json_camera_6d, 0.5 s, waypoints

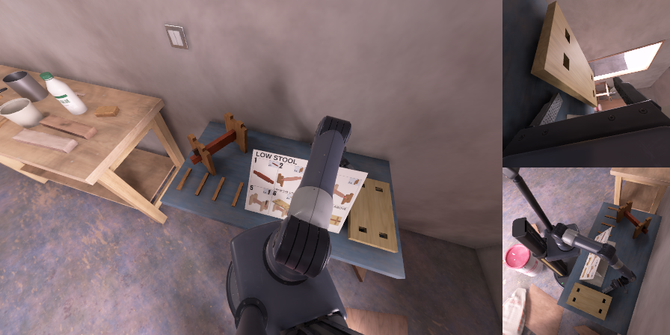R 463 63 844, 54 78 -32, 9 -43 -90, 100. Base. Camera 806, 0 -55 -83
{"arm": {"position": [0.463, 0.063, 0.844], "rotation": [0.836, -0.459, 0.299, 0.085, -0.430, -0.899], "gripper": 0.100}, "base": [0.000, 0.000, 0.000]}

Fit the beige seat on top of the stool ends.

{"arm": {"position": [0.483, 0.097, 0.831], "rotation": [0.838, -0.454, 0.304, 0.090, -0.434, -0.896], "gripper": 0.100}, "base": [0.000, 0.000, 0.000]}
